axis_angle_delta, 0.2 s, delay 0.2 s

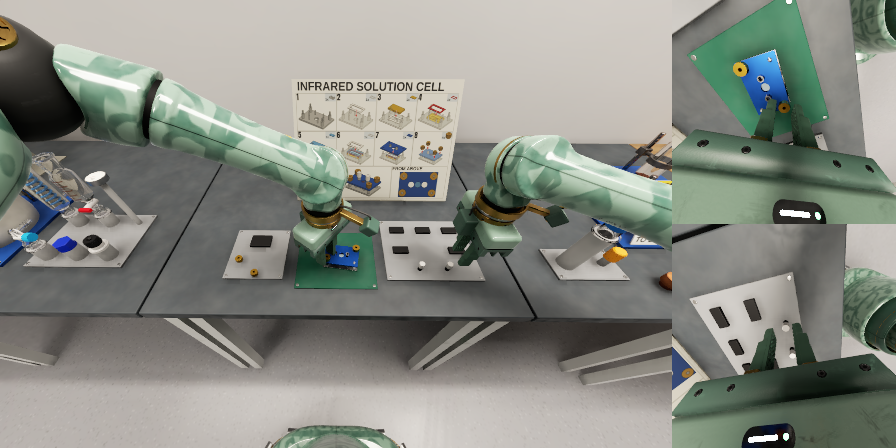R 460 -251 68, 1 0 -100, -100 0 -1, 24. L 471 24 45, 1 -1 -100, -80 60 -1, 22. Base. Head 1 49. Camera 192 1 460, 66 1 -75, 1 -100 0

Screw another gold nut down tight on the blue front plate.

left position: -0.1 -0.1 0.0; rotation: 0.06 0.03 1.00 0.2
base: 0.0 0.0 0.0
